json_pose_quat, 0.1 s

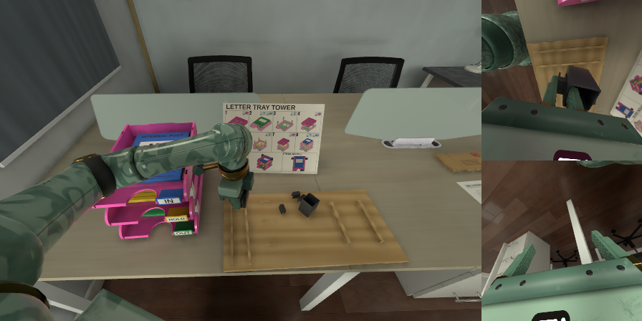R 169 -325 725, 41 0 -91, -2 100 -1, 110. L 425 143 943, 1 -7 -100, 100 8 0, 17. Base. Head 20 44. Camera 133 30 1404, 68 25 -69, 34 -94 0
{"right": {"position": [0.169, -0.325, 0.725], "rotation": [0.212, -0.008, 0.977, -0.002], "gripper": 0.110}, "left": {"position": [0.425, 0.143, 0.943], "rotation": [0.027, 0.676, 0.736, -0.023], "gripper": 0.017}, "base": [0.000, 0.000, 0.000], "head": [0.349, 0.767]}

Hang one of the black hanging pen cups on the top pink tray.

{"right": {"position": [0.169, -0.326, 0.725], "rotation": [0.211, -0.008, 0.977, -0.001]}, "left": {"position": [0.426, 0.142, 0.944], "rotation": [0.026, 0.677, 0.735, -0.023], "gripper": 0.000}, "base": [0.000, 0.030, -0.065], "head": [0.347, 0.769]}
